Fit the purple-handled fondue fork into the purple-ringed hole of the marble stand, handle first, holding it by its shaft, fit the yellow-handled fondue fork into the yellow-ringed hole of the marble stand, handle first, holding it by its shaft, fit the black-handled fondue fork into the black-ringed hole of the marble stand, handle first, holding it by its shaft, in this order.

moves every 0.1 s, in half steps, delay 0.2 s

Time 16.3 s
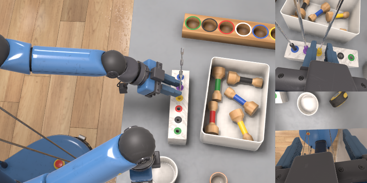C566 R483780324500600500508500400094e412746296 L508808393578562493492500400022e387748396

L494502564
L503502559
L506502546
L502500535
L500498518
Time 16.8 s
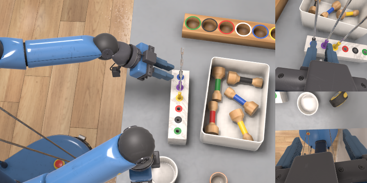C566 R483780324500600500508500400094e412746296 L505808408579561493491500400022e384748396

hold
hold
L500500500
L504500500
L520500499
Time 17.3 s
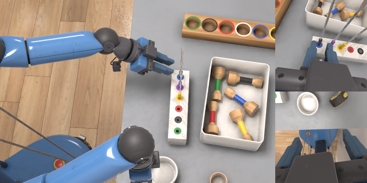C566 R483780323500600500508500400094e412746296 L505808411579562493492500400022e385748396

L537500497
L545500495
L543500496
L530500498
L520498499
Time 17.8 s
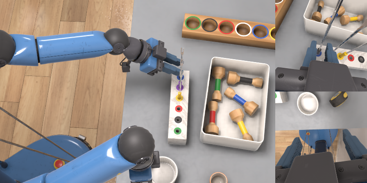C566 R483780324500600500508500400094e412746296 L513808411579561493492500400022e391748398

L508498498
L502498499
hold
L500500500500500500478
hold
